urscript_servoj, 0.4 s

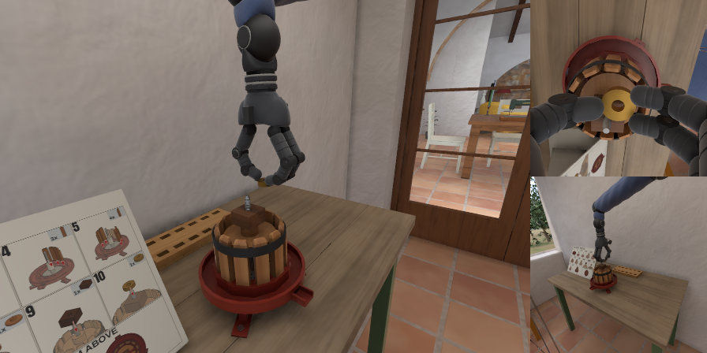R joints 88 59 -108 122 -74 -11 -7, 581 -338 247, 0 0 -100, -94 35 0, 24, tips 0 -26 159, 15 20 160, -15 21 160. Torso joints 927. Base. Camera 427 132 418, 30 -90 -31, -95 -30 -5
servoj([1.5424, 1.0213, -1.8909, 2.1375, -1.2906, -0.1968, -0.1202])
rq_move(215)
set_thumb([0.000, -0.026, 0.159])
set_index([0.015, 0.020, 0.160])
set_middle([-0.015, 0.021, 0.160])
set_torso([0.927])
set_base([0.000, 0.000, 0.0000])

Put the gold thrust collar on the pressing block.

servoj([1.5376, 1.0079, -1.8861, 2.1451, -1.2834, -0.2250, -0.0925])
rq_move(240)
set_thumb([0.000, -0.019, 0.155])
set_index([0.015, 0.016, 0.158])
set_middle([-0.015, 0.016, 0.158])
set_base([0.000, 0.000, -0.0003])
